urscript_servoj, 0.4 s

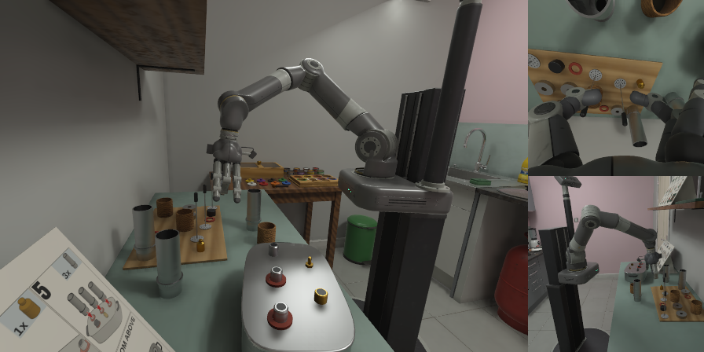R joints 42 47 71 107 -70 66 -77, 603 109 166, 12 8 -99, -31 95 4, 45, tips 0 -35 158, 30 124 157, 0 33 161, -30 124 157. Torso joints 742. Base. Camera 446 896 419, 2 -97 -24, -100 -3 4
servoj([0.7308, 0.8137, 1.2400, 1.8682, -1.2279, 1.1587, -1.3366])
rq_move(180)
set_thumb([0.000, -0.035, 0.158])
set_index([0.030, 0.124, 0.157])
set_middle([0.000, 0.033, 0.161])
set_ring([-0.030, 0.124, 0.157])
set_torso([0.742])
set_base([0.000, 0.000, 0.0000])

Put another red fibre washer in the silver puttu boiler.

servoj([0.7682, 0.9219, 1.1966, 1.7496, -1.2518, 1.1967, -1.8001])
rq_move(181)
set_index([0.030, 0.125, 0.157])
